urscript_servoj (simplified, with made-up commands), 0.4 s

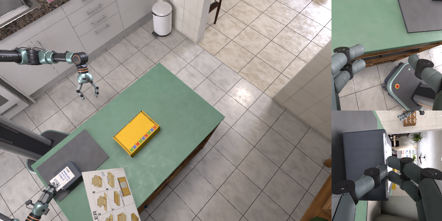R joints 20 24 49 106 -94 -106, 515 -236 86, 18 98 -11, 6 10 99, 0, tips 0 -6 145, 12 7 146, -12 7 147. L joints 13 39 87 82 -85 47, 523 313 134, 23 -67 -71, -73 -60 33, 59, tips 0 39 146, 12 -38 146, -12 -38 147. Torso joints 833. Base. Camera 1139 -170 1251, -10 40 -91, 98 21 -1
right: servoj([0.3430, 0.4262, 0.8508, 1.8544, -1.6443, -1.8585])
right: rq_move(255)
right: set_thumb([0.000, -0.006, 0.145])
right: set_index([0.012, 0.007, 0.146])
right: set_middle([-0.012, 0.007, 0.147])
left: servoj([0.2187, 0.6872, 1.5234, 1.4253, -1.4904, 0.8263])
left: rq_move(135)
left: set_thumb([0.000, 0.039, 0.146])
left: set_index([0.012, -0.038, 0.146])
left: set_middle([-0.012, -0.038, 0.147])
set_torso([0.833])
set_base([0.000, 0.000, 0.0000])

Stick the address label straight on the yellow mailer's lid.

right: servoj([0.3289, 0.4340, 0.8927, 1.8657, -1.6365, -1.8304])
right: set_thumb([0.000, 0.005, 0.140])
right: set_index([0.012, -0.002, 0.142])
right: set_middle([-0.012, -0.002, 0.143])
left: set_thumb([0.000, 0.038, 0.146])
left: set_middle([-0.012, -0.037, 0.147])
set_base([0.000, 0.000, -0.0001])
